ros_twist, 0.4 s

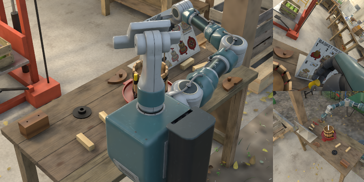R 544 -619 332, 6 -6 -100, 95 -31 8, 9, tips 15 33 124, 24 56 125, 6 58 125, -10 42 58, -22 41 53. Base. Camera -553 643 1258, 57 -56 -59, -70 -71 0

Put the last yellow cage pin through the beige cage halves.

twist: {linear: {x: -0.002, y: 0.005, z: -0.066}, angular: {x: 0.00, y: 0.00, z: 0.00}}
gripper: {position: 0.000}
thumb: {thumb_x: 0.000, thumb_y: 0.000, thumb_z: 0.000}
index: {index_x: 0.000, index_y: 0.000, index_z: 0.000}
middle: {middle_x: 0.000, middle_y: 0.000, middle_z: 0.000}
ring: {ring_x: 0.000, ring_y: 0.000, ring_z: 0.000}
little: {little_x: 0.000, little_y: 0.000, little_z: 0.000}
cmd_vel: {linear: {x: 0.000, y: 0.000}, angular: {z: 0.000}}
